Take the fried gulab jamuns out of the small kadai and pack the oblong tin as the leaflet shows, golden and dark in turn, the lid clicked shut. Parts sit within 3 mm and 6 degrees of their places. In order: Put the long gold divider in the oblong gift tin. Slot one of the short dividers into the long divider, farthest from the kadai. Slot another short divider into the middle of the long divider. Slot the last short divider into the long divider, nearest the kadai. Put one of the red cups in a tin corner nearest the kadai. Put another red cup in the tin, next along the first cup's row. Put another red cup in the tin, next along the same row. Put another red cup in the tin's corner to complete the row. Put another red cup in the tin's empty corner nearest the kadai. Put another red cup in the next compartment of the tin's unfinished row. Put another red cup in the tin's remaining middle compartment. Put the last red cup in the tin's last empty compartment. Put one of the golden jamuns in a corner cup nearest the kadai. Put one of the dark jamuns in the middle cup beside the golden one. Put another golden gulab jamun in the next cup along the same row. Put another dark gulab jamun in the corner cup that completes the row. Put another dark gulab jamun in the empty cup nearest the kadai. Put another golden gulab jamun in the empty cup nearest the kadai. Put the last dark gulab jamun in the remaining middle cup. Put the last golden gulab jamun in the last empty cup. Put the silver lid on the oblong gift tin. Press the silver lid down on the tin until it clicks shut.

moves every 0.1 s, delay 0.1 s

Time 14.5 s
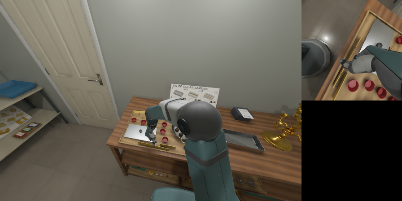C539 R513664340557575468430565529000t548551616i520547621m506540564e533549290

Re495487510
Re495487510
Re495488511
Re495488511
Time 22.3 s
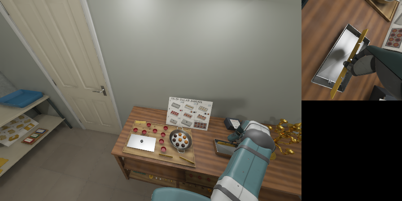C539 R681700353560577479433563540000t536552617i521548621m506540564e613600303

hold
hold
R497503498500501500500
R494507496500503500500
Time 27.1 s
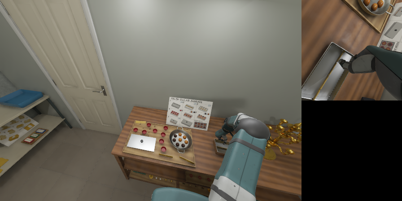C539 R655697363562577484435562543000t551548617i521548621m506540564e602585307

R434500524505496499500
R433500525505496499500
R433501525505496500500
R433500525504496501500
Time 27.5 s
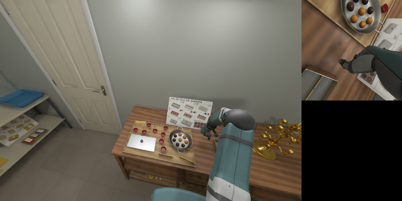C539 R627697373564576494433560544000t551548617i521548621m506540564e588577312

R433500525505495501500
R433500525505495501500
R433500524505495502500
R433500525505496502500
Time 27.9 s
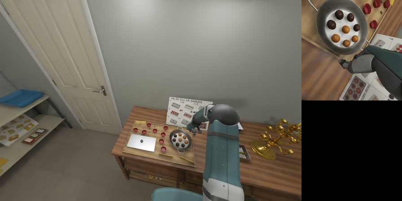C539 R600697384563577503429556543000t551548617i521548621m506540564e574574316

R433500525505496502500
R433500524505496503500
R433500524505496503500
R433500525505496503500
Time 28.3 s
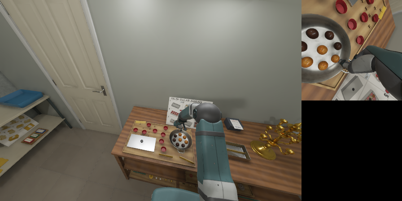C539 R572697394560579512425550543000t551548617i521548621m506540564e560575319

R433500525505496504500
R432500524505497504500
R433500524504497504500
R433500524504497505500
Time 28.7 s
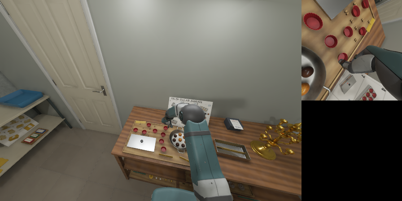C539 R545697405555581520420543542000t551548617i521548621m506540564e547579322

R433500525504498505500
R433500524504499505500
R434500524504499506500
R435501524504499506500
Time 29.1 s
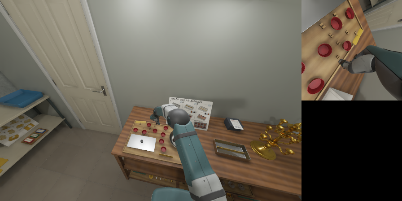C539 R517697415549584525417536542000t551548617i521548621m506540564e535588324

R441503522504499505500
R448506519503500505500
R459508515502500504500
R470508511502500503500
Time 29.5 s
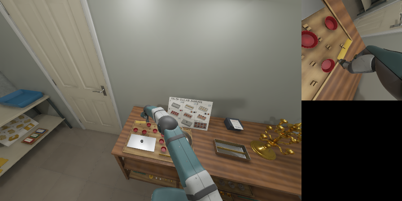C539 R493699424542586529414528543000t551548617i521548621m506540564e525602326

R483505506
hold
hold
hold
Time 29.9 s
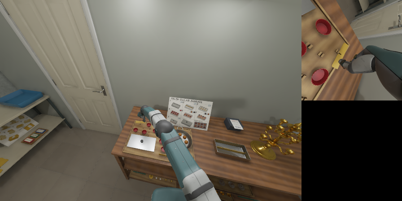C539 R487701426541586530414526543000t551548617i521548621m506540564e522611326

hold
hold
hold
R500499501
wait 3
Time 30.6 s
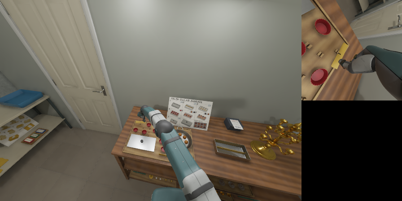C539 R487701427541586530413526543000t551548617i521548621m506540564e522611326

Rt505498499
hold
Rt505498499
Rt504499499
Rt504500499
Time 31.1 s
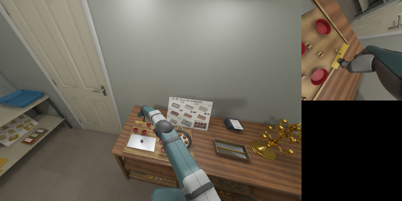C539 R487701427541586530413526543000t556546616i521548621m506540564e522611326

Rt504501498
hold
Rt502501499
Rt502500499
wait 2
Rt479487509i495522504m501502509
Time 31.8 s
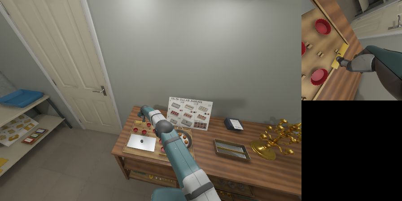C539 R487701427541586530413526543000t561546613i521548621m506540564e522611326

Rt462468512i497533505
Rt465460510i497542503
Rt477460504i497536500m500502504
Rt487471499i498524498
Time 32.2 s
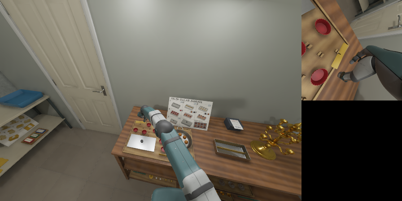C539 R487701427541586530413526543035t527514626i517585627m507542573e522611326

Rt490482497
Rt494490497i500505498
Ri500506498
Rt499497499
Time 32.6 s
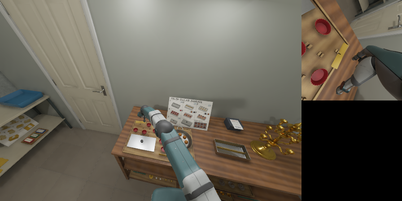C539 R487701427541586530413526543067t516490624i516600626m506543574e522611326

R501500500500502501500t499512501i499493500
R501501501498508505500t500516501i500488500
R500501501496514508500t500515501i500488500
R500502501496517509500t500512500i500489500
